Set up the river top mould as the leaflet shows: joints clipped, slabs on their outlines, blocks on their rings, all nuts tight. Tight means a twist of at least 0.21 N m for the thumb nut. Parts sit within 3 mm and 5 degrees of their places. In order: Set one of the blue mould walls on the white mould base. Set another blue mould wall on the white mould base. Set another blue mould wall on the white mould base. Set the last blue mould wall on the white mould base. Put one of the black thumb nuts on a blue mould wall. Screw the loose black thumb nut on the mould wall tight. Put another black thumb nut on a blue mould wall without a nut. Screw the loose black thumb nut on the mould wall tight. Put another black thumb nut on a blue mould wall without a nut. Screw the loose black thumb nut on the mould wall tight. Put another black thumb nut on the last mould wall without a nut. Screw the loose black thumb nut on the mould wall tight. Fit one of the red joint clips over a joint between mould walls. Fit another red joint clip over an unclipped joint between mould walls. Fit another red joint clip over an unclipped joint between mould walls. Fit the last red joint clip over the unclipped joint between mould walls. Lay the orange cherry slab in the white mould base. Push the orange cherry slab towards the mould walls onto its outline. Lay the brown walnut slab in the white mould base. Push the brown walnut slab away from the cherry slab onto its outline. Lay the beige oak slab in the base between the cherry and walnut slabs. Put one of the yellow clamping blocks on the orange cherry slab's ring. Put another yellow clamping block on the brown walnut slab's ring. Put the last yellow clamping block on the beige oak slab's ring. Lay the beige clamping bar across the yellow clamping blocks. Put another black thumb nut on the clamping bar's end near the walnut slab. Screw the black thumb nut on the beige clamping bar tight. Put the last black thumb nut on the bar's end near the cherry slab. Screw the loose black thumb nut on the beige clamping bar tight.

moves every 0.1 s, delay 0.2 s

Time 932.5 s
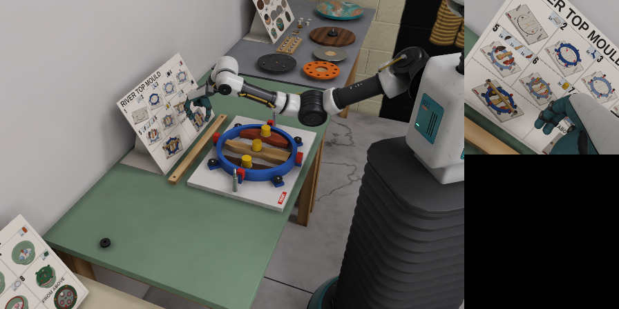C538 R467703570500600500407500538042t515518624i523575626m506575625r490540566l479540559e564683548

B504503497
hold
hold
hold
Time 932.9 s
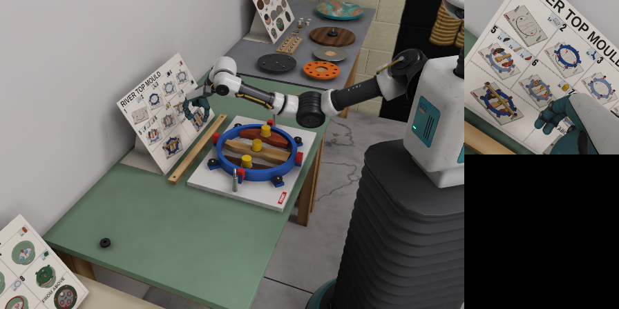C538 R466703570500600500408500539042t515518624i523575626m506575625r490540566l479540559e563683547

hold
R499506497
R498515497
R499528498
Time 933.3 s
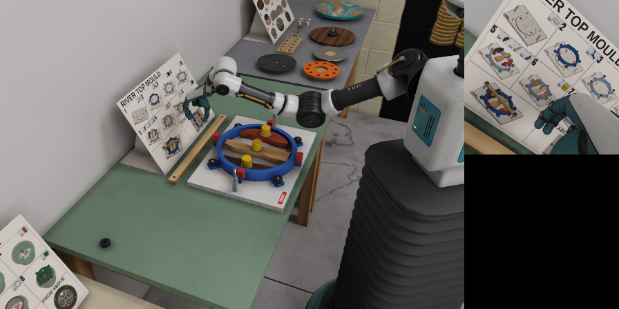C538 R466705570500600500408500539042t515518624i523575626m506575625r490540566l479540559e563683546

R500537499
R502540499
R502538499
R502530499
